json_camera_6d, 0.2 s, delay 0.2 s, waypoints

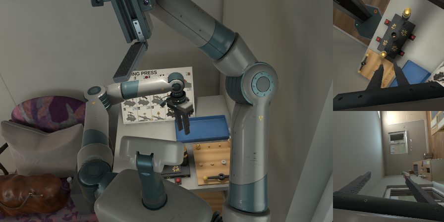R -90 -111 464, -16 60 -79, 29 79 54, 128. L 81 88 1483, 16 81 57, -64 -35 68, 36. Base. Camera 2119, -7 -75 -66
{"right": {"position": [-0.090, -0.111, 0.464], "rotation": [-0.944, 0.142, 0.297, 0.289, 0.791, 0.540], "gripper": 0.128}, "left": {"position": [0.081, 0.088, 1.483], "rotation": [-0.749, 0.474, -0.463, -0.643, -0.351, 0.681], "gripper": 0.036}, "base": [0.000, 0.000, 0.000]}

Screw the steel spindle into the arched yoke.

{"right": {"position": [-0.090, -0.111, 0.464], "rotation": [-0.947, 0.148, 0.286, 0.288, 0.787, 0.545], "gripper": 0.128}, "left": {"position": [0.197, 0.066, 1.506], "rotation": [0.070, 0.529, -0.846, -0.972, 0.226, 0.061], "gripper": 0.036}, "base": [0.000, 0.000, -0.001]}
